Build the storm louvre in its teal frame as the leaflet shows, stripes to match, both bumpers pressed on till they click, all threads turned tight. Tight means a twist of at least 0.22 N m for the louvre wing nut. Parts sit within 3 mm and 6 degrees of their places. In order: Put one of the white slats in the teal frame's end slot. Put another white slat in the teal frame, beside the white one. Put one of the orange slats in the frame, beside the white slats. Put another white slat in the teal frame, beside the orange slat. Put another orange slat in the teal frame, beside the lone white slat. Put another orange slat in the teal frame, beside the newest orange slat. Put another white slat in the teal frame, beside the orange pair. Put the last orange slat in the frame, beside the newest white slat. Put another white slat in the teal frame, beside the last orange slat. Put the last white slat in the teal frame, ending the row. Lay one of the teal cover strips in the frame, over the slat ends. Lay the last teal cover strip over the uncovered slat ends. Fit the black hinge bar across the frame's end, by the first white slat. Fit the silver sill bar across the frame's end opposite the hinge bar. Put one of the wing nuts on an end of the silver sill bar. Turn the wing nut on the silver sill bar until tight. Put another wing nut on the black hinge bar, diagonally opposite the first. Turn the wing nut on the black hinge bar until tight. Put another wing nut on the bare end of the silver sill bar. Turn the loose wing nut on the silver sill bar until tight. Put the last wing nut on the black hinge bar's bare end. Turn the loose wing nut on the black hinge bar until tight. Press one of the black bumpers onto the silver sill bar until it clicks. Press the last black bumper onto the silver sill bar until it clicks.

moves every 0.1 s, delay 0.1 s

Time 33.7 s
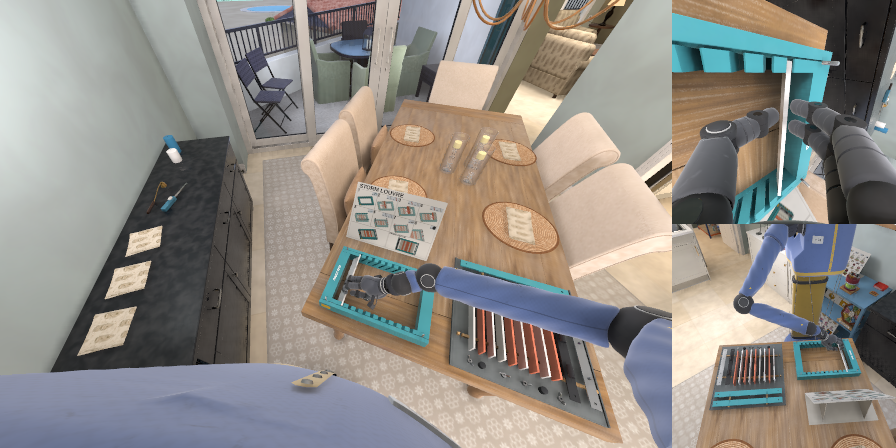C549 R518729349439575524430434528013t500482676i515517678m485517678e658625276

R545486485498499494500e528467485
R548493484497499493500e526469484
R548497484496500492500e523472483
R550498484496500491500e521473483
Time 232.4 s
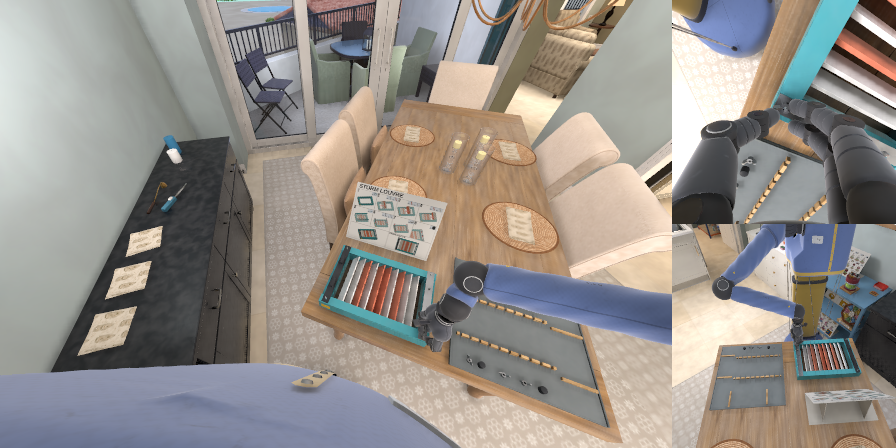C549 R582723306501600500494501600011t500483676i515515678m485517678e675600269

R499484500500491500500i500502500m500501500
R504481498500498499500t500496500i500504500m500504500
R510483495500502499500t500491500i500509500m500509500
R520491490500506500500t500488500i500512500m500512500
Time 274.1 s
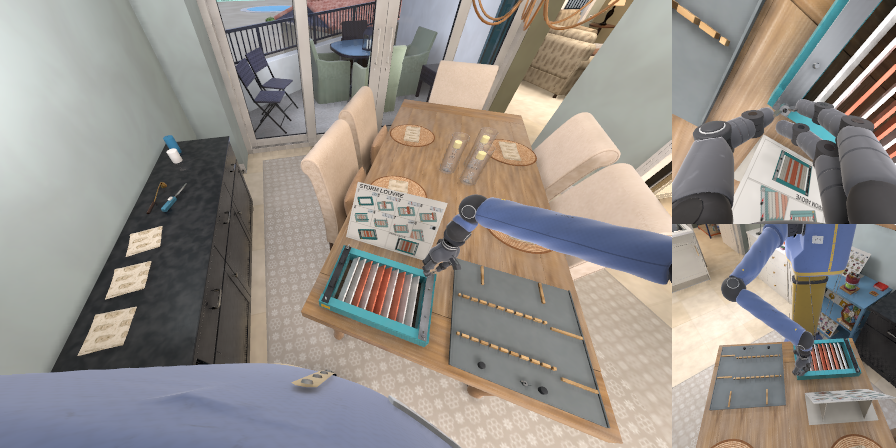C549 R605720369501600500402501482014t500476676i515525678m485500674e665590291

R498505501
R499503501
R499502500
R499502500
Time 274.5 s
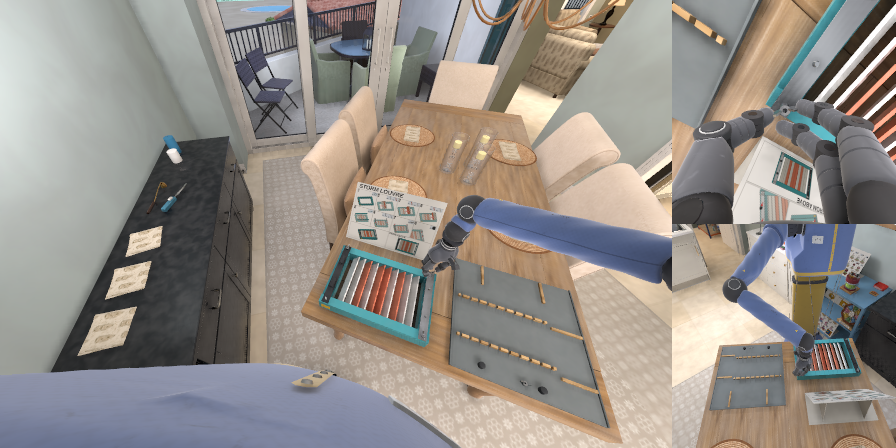C549 R605721369500600499401500483014t500476676i515525678m485500674e664591292

hold
hold
hold
R499501500
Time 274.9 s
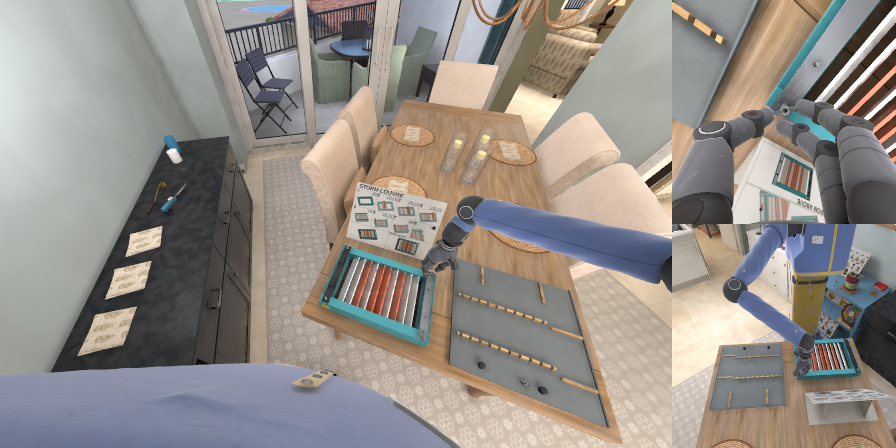C549 R605722369501600499401500483014t500476676i515525678m485500674e664591292

R499502500
hold
hold
hold
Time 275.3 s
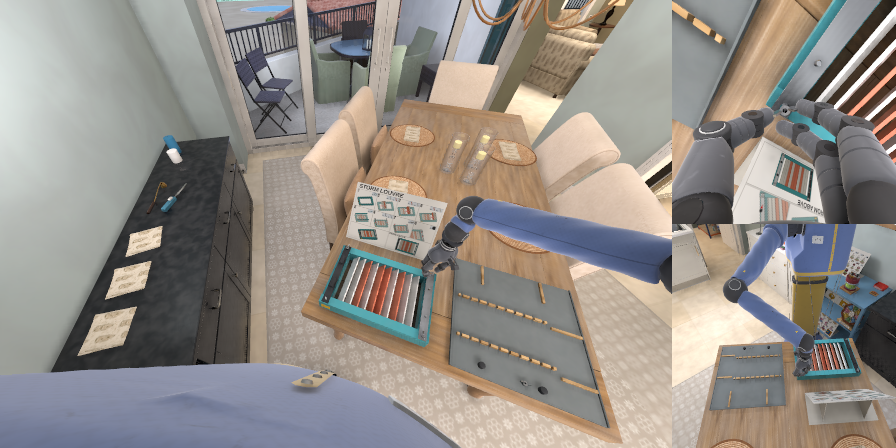C549 R605722369501600499401500483014t500476676i515525678m485500674e664592292

R499501499
R499503499
R499504499
R498503499
R498502499
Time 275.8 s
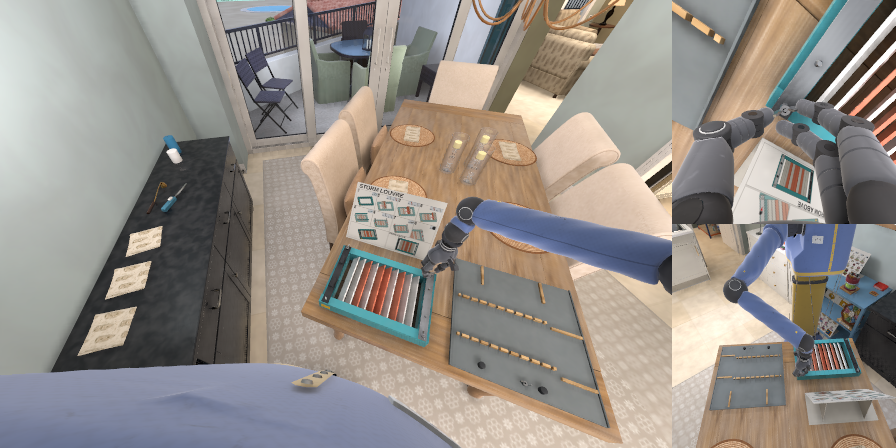C549 R605723369501600499401500483014t500476676i515525678m485500674e664592292

R499502499t500507498i500489497
Rt500502499i500496499
Rt500499500i500501500m500501500
Rt500498500i500502500m500503500
Rt500497500i500503500m500504500
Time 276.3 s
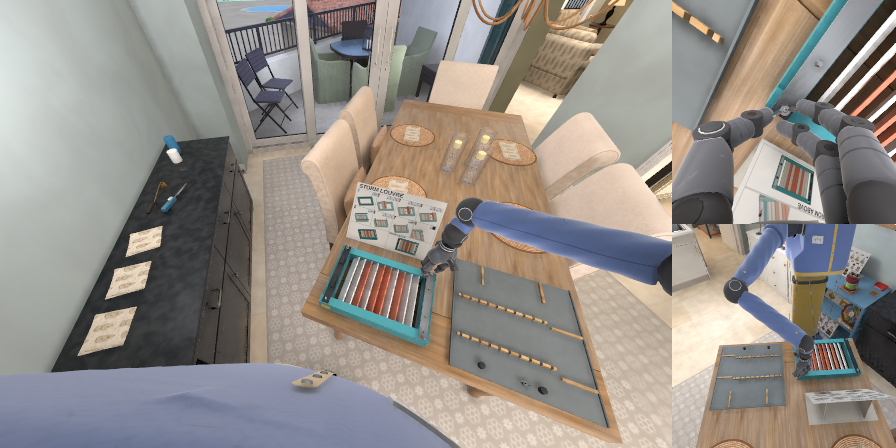C549 R605724369501600499401500483016t500474677i515526678m485500674e663593292

Rt500496500i500504500m500505501
Rt500496500i500504500m500516502
Rt500499500i500501500m500521503
Rt500502500i500498500m500518502
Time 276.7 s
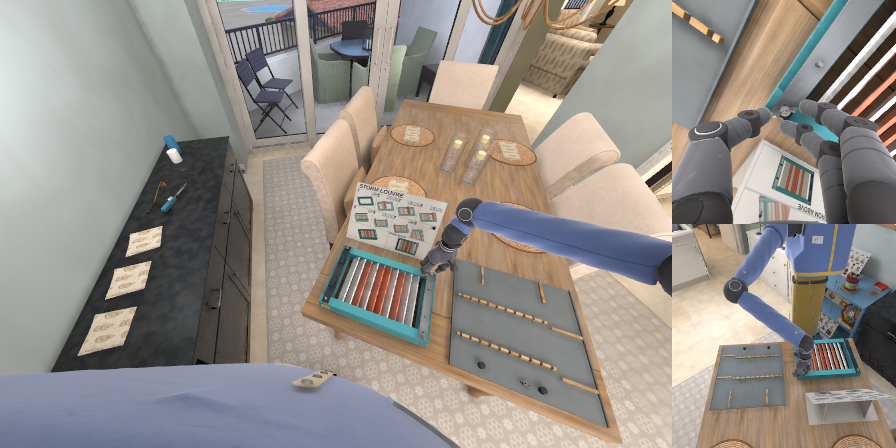C549 R605724369501600499401500483026t500470677i515530678m485507675e663593292

Ri500496500
Ri500497500m500505501
hold
hold
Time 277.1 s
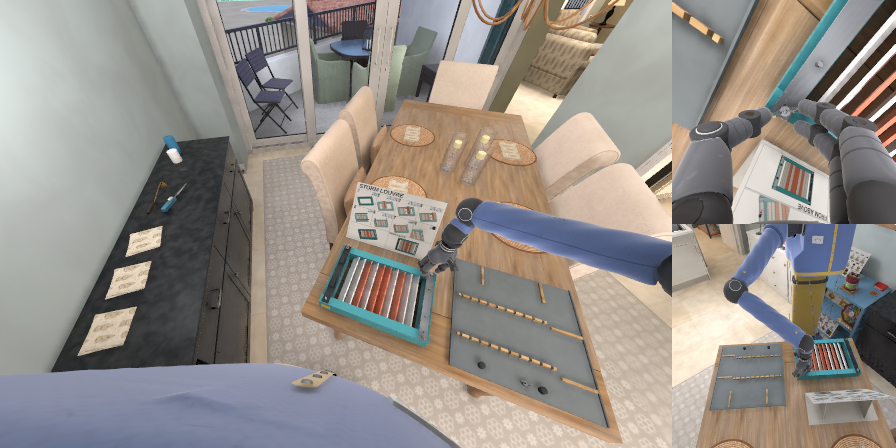C549 R605724369501600499401500483032t500472677i515527678m485525678e663593292

hold
R491499505501499499500
R484498510
R481498506
R485499498
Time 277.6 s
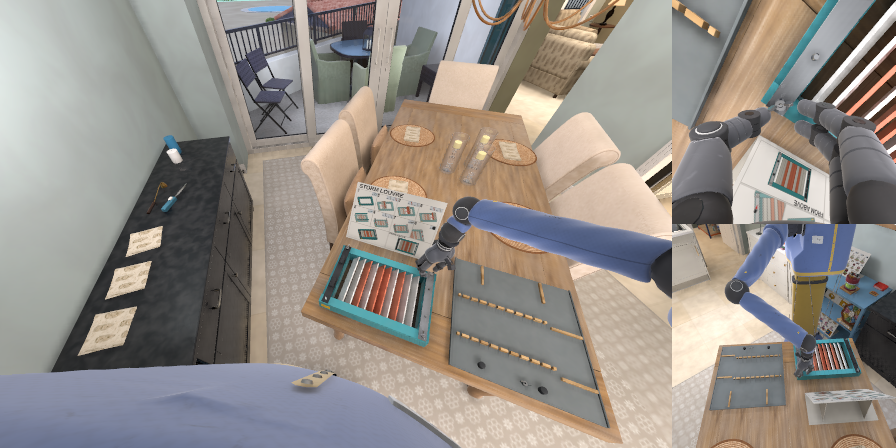C549 R602724371501600500402501482033t500471677i515527678m485526678e661593295

R500500491e505496496
R513500487
R513500481
R504501476
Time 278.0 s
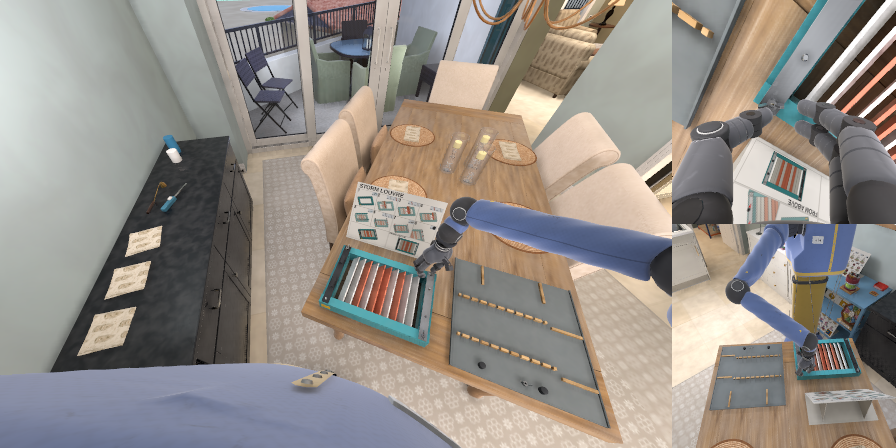C549 R602723369501600500402501482030t500474676i515527678m485526678e663592293

R491501478t500499500
R480500484
R474500496
R476501508t500503500
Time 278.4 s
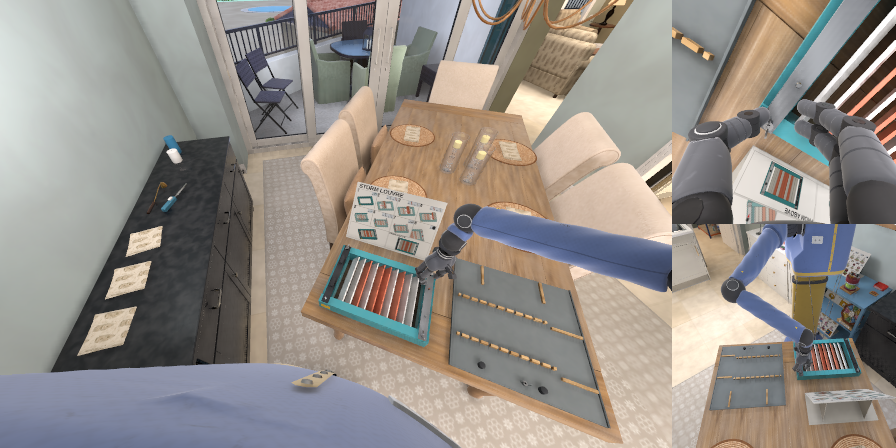C549 R599723361501600500402501482034t500469677i515527678m485526678e665593290

R484501518
R495501523t500504499
R507500521e495496508
R517500515e502493501
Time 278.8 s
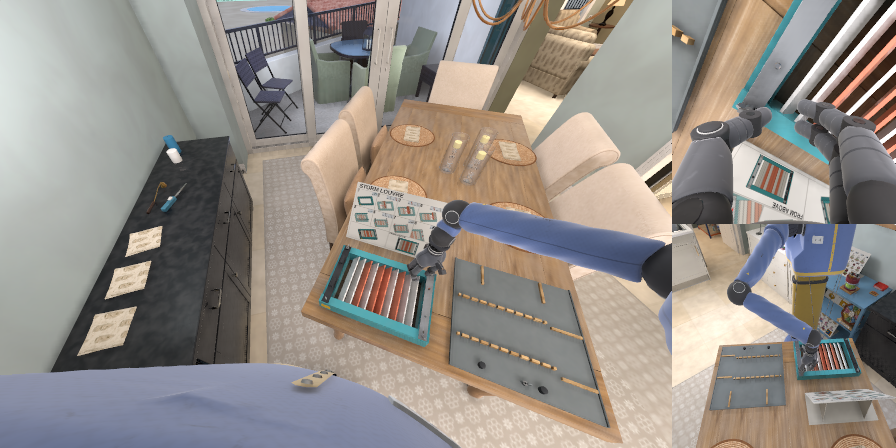C549 R593723367501600499402501482030t500473677i515527678m485526678e660594296

R522500504e509493492
R523500493t500496501e513495486
R516500482t500494502e515496482
R507501475t500493502
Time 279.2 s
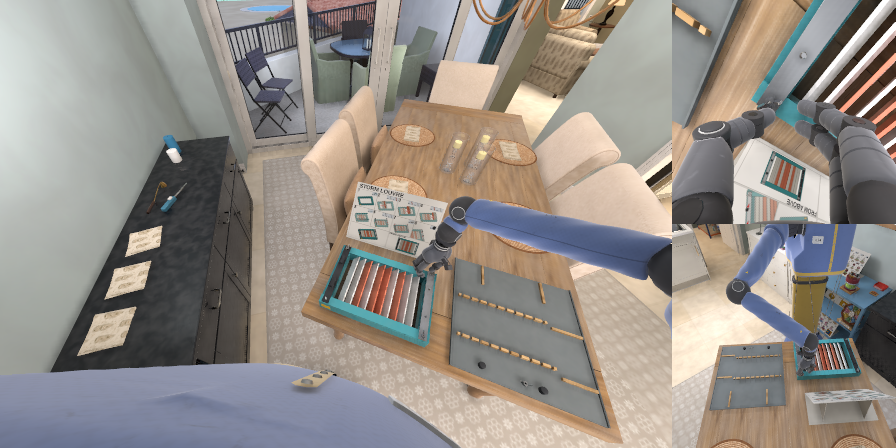C549 R601723369501600500402501482027t500477675i515527678m485526678e662592294

R493501476
R483501482t500498500
R476500494t500501500
R475501505t500503499
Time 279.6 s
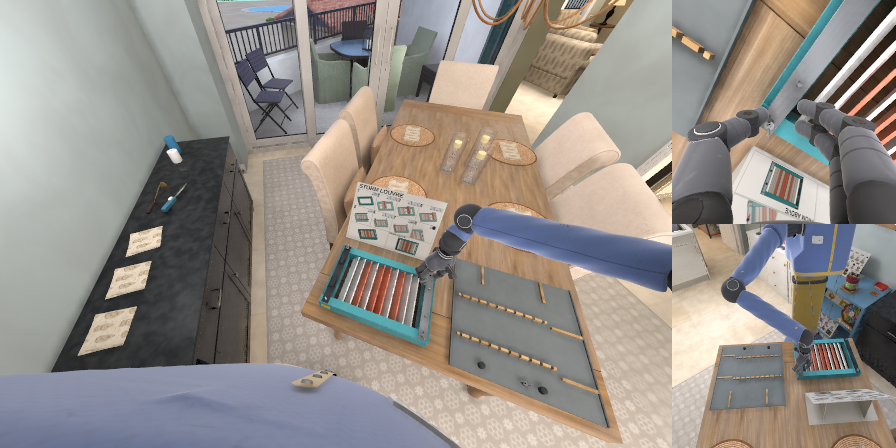C549 R600723361501600500402501482036t500468677i515527678m485526678e665593290

R482501516t500505499
R492500522
R504499523t500504499
R515500518t500502500e500494503
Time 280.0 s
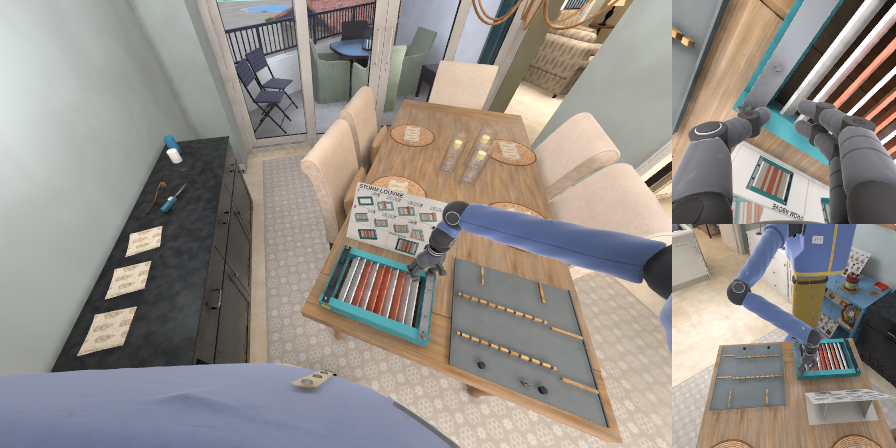C549 R593723366501600499402501482032t500472676i515527678m485526678e660595296

R522501506e508492494
R523500495t500497501
R518500484
R509501477t500493502
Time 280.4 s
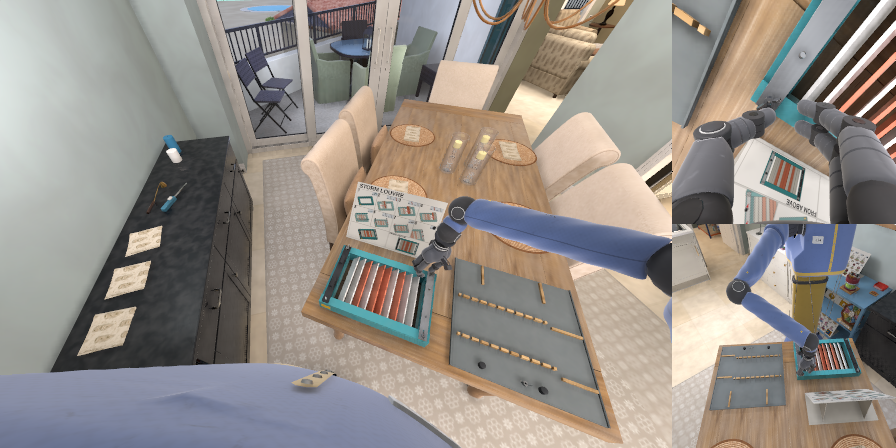C549 R601723370501600499402501482026t500477675i515527678m485526678e662592294

R496501475t500493502
R485501479
R477501491
R474501502t500502499
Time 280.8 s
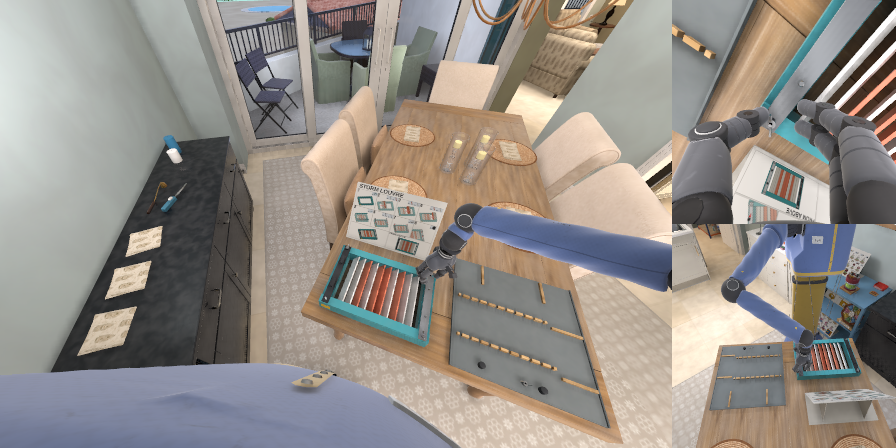C549 R600723361501600500402501482036t500468678i515527678m485526678e665593290

R479500514t500504499
R489500522
R502500523t500505499e492495512
R514500519t500502499
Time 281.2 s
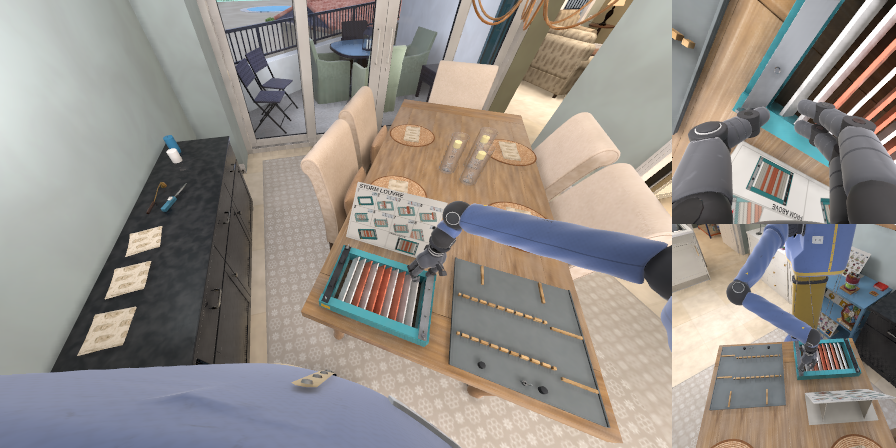C549 R593723366501600499402501482033t500471677i515527678m485526678e660595296

R521500509
R524500498
R519500486t500496501
R511501478t500494502
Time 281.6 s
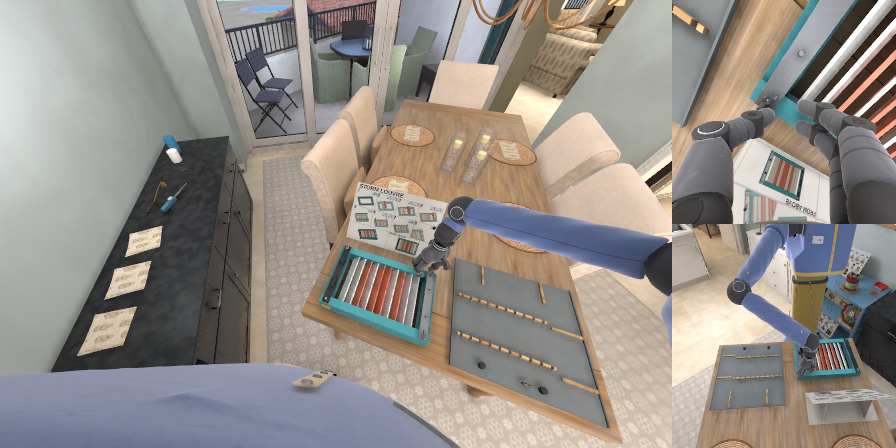C549 R600723370501600499402501482027t500477675i515527678m485526678e662593295

R498501475t500494502
R488501477t500495502
R478501488
R474501500t500502500e491501512
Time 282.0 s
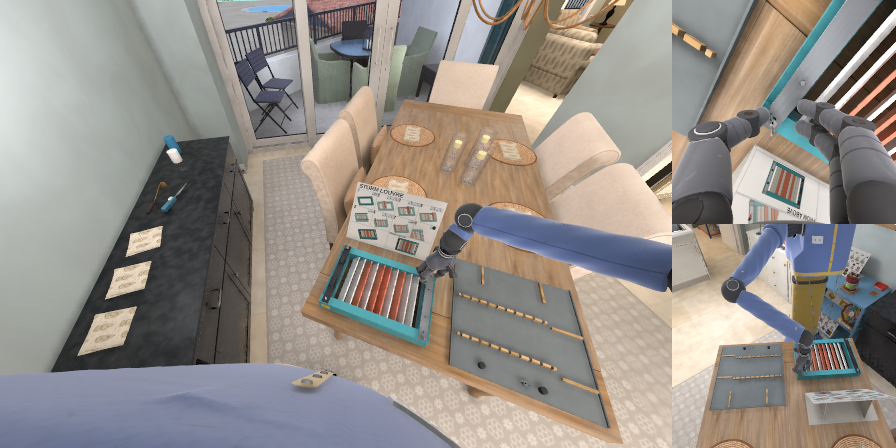C549 R601723361501600500402501482035t500468677i515527678m485526678e665593289

R478501513
R487500521t500505499
R499500523
R511500520t500503499
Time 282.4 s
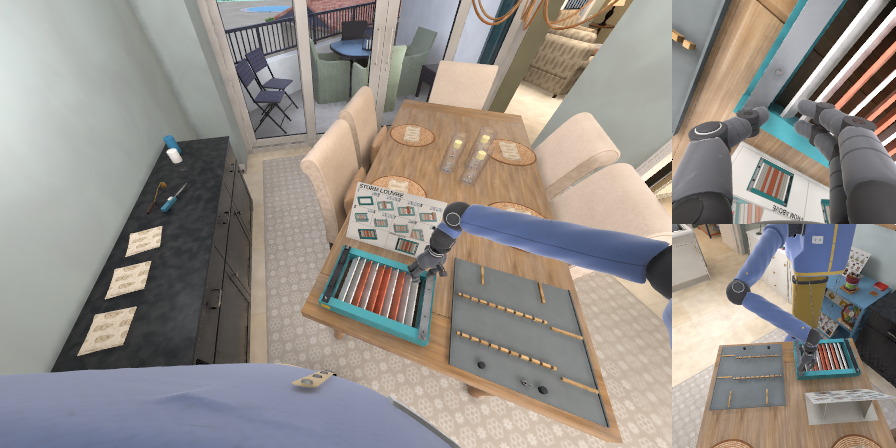C549 R593723365501600499402501482033t500470677i515527678m485526678e661594296

R519500510
R522500501t500498500
R518500495
R511500493t500494501
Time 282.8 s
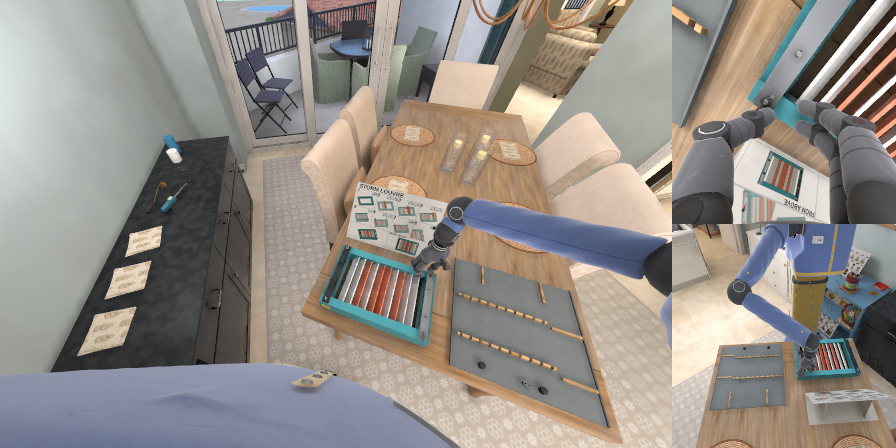C549 R599723370501600499402501482027t500477675i515527678m485526678e661593295

Rt500493502
Rt500494502
Rt500495502
Rt500497501
